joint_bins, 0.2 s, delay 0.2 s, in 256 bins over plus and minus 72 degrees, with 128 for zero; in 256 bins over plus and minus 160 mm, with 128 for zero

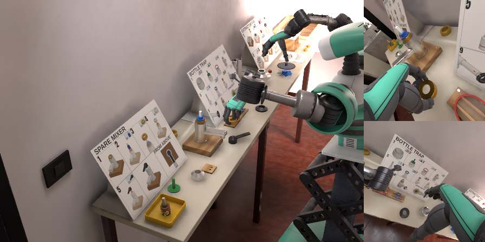R joints 128 44 -80 118 88 -97 74, 423 -83 323, 0 0 -100, 100 0 0, 96, tips 15 -12 123, 21 106 124, 4 106 125, -13 107 122, -28 104 102. L joints 114 28 -113 100 81 -104 147, 499 156 70, 1 0 -100, -18 -98 0, 42, tips 15 -17 124, 23 -75 126, 6 -74 125, -9 -40 62, -21 -39 56. Torso joints 232. Camera -382 1601 1071, 55 -66 -51, -78 -62 -3

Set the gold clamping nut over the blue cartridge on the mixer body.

128 128 128 128 128 128 128 255 128 128 128 128 128 128 128 128 128 128 128 128 128 128 128 141 124 120 120 144 126 129 72 128 128 128 129 128 127 128 128 128 129 127 127 128 128 127 127
